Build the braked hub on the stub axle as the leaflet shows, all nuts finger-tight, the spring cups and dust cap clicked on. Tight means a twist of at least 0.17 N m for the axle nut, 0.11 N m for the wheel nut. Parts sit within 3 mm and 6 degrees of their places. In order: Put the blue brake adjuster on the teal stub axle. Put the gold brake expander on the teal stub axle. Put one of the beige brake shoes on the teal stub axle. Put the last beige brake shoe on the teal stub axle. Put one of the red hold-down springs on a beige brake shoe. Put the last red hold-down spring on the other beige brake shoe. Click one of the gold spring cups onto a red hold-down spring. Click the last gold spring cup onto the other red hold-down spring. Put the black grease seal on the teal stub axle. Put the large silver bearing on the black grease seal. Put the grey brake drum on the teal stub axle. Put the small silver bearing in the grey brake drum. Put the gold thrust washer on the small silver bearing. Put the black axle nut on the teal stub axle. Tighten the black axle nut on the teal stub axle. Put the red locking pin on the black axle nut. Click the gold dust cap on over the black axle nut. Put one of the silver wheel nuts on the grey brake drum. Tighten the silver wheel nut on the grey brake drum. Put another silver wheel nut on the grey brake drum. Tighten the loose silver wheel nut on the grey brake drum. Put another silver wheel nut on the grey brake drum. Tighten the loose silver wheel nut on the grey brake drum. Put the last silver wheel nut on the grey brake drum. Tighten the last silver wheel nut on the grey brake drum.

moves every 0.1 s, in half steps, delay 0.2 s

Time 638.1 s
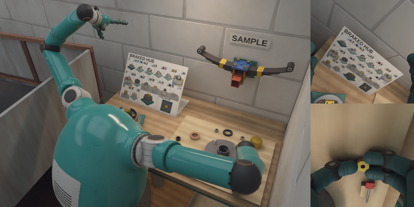C537 R585748421500600500468500405007t500486629i512509631m488511630e561650361 L448622571535561571590457492126t500575645i512426647m488426647e371633546

R500498500
R500490500
R500480500
R500470500
R500456500
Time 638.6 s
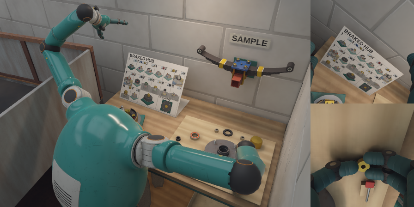C537 R585747421500600500468500405006t500487629i512510631m488510630e561650361 L448622571535561571590457492126t500575645i512426647m488426647e371633546

R497430501t500502499
R493410508500498500500
R477414528500496500500m500497499
R458430552500494500500t500503499i500497498
R444458572499492502500
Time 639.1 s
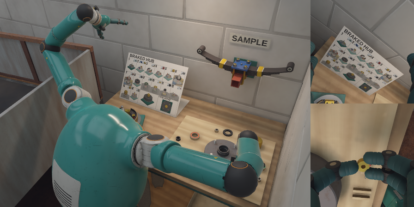C537 R585731422500600500468500405006t500487629i512510631m488510630e556647357 L448622571535561571590457492126t500575645i512426647m488426647e371633546

R436480581499490502500
R434490584500490500500i500497499
R433490586500490500500
R431490587500490500500e549508587
R431492587500492500500
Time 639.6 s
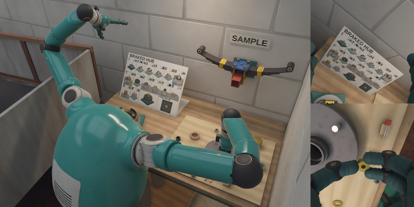C537 R570720440500600500476500403006t500487629i512509630m488510630e564649366 L448622571535561571590457492126t500575645i512426647m488426647e371633546

R433490586502492501500
R432490585501490503500
R433490583500490500500
R432490585500490500500e512500618
R433490586502490501500e500500618
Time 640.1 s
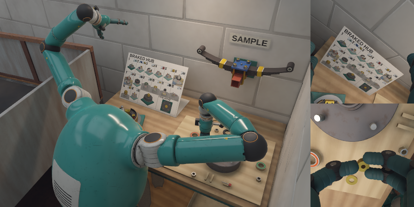C537 R551717464500600500484500401006t500487629i512509630m488510631e576651393 L448622571535561571590457492126t500575645i512426647m488426647e371633546

R431490587502490501500e491500618
R426490582502490501500e482498614
R422490577500490500500e472494611
R417488570500490500500
R411490561502490501500
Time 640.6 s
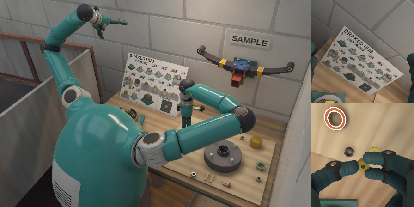C537 R532715487500600500493500400006t500487629i512509630m488510630e576651426 L448622571535561571590457492126t500575645i512426647m488426647e371633546

R404490548502490501500
R400490541502490501500
R397490537502492501500
R395490536502492501500
R396490534500490500500e425484572
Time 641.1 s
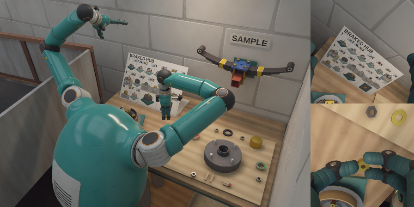C537 R507712502500600500503500400006t500487629i512509630m488510630e563650453 L448622571535561571590457492126t500575645i512426647m488426647e371633546

R396490534500490500500
R396490534502490501500
R396490534502490501500
R396488534502490501500
R396488534502490501500
